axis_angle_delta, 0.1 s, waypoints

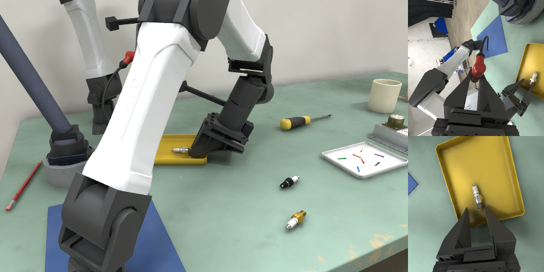R 258 4 821, -40 14 -91, 38 92 -2, 33. L 157 18 1026, -32 -80 -50, 36 38 -85, 19. Camera 107 -576 1124, 26 87 -41, 96 -29 0

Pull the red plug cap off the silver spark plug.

right position: 0.0 -0.1 0.0; rotation: 0.19 -0.96 -0.19 0.3
left position: 0.0 0.1 0.0; rotation: -0.90 0.38 -0.22 0.9; gripper: 1.5
